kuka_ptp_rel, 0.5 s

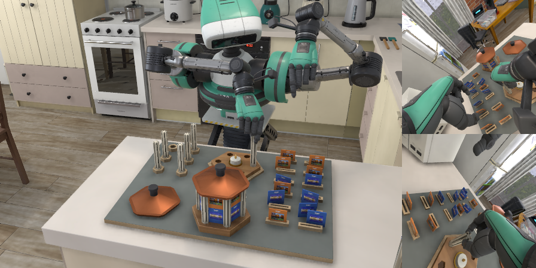R joints 123 -4 -89 82 -99 68 -127, 462 231 137, 3 1 -100, 79 62 3, 4, tips 15 33 124, 16 60 125, 7 45 62, -10 44 56, -22 42 50. L joints -11 102 72 115 97 -102 41, 400 331 290, -1 2 -100, -99 -12 1, 29, tips 15 -16 124, 15 -77 126, 6 -43 74, -10 -40 66, -22 -39 60. Torso joints 185. Base. Camera 1479 558 718, -79 -40 -47, -43 90 -3

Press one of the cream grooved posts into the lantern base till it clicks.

R: PTP_REL {A1 -0.74, A2 0.18, A3 -0.90, A4 0.85, A5 -0.96, A6 -0.82, A7 0.88}
R: GRIP(0.0)
L: GRIP(29.5)
